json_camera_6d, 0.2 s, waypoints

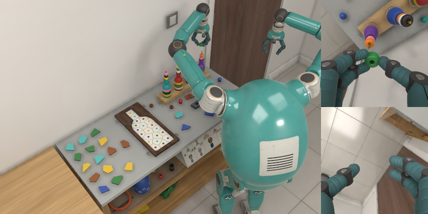R 649 -323 1931, 4 70 72, -94 -22 26, 45, tips 0 -32 145, 12 30 146, -12 31 146. L 237 -378 1976, 4 62 78, -100 5 1, 12, tips 0 14 145, 12 -17 146, -12 -14 146. Base. Camera 1434, -4 -70 -71
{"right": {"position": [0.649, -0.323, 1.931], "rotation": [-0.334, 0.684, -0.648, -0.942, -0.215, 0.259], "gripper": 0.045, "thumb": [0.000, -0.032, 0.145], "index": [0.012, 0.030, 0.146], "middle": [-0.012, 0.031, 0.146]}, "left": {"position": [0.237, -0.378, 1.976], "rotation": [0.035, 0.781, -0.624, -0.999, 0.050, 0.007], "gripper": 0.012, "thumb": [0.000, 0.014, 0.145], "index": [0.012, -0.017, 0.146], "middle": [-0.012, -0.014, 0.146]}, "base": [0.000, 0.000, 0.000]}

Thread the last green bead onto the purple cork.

{"right": {"position": [0.648, -0.323, 1.931], "rotation": [-0.334, 0.684, -0.648, -0.942, -0.216, 0.258], "gripper": 0.046, "thumb": [0.000, -0.032, 0.145], "index": [0.012, 0.031, 0.146], "middle": [-0.012, 0.030, 0.146]}, "left": {"position": [0.246, -0.372, 1.988], "rotation": [0.029, 0.786, -0.618, -0.999, 0.046, 0.011], "gripper": 0.000, "thumb": [0.000, 0.002, 0.140], "index": [0.012, -0.009, 0.143], "middle": [-0.012, -0.005, 0.143]}, "base": [0.000, 0.000, 0.000]}
